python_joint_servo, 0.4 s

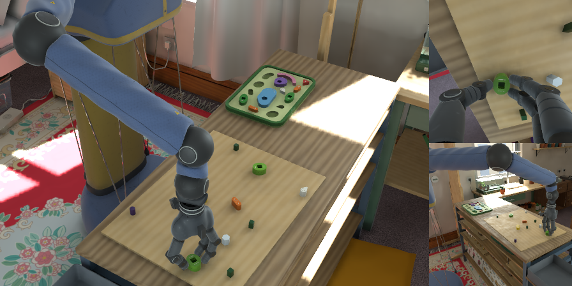R joints 96 52 -121 71 -66 12 38, 843 -607 39, 0 0 -100, 30 96 0, 30, tips 0 -27 177, 15 26 179, -15 26 178. Torso joints 787. Base. Camera 1455 -1329 1185, -47 62 -63, 79 61 1
arm.servo_j([1.680, 0.902, -2.119, 1.243, -1.149, 0.204, 0.667])
arm.gripper.move(0.030)
arm.move_thumb(0.000, -0.027, 0.177)
arm.move_index(0.015, 0.026, 0.179)
arm.move_middle(-0.015, 0.026, 0.178)
torso.move(0.787)
base.move(0.000, 0.000, 0.000)

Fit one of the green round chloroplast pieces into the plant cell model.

arm.gripper.move(0.013)
arm.move_thumb(0.000, -0.017, 0.174)
arm.move_index(0.015, 0.019, 0.177)
arm.move_middle(-0.015, 0.019, 0.176)
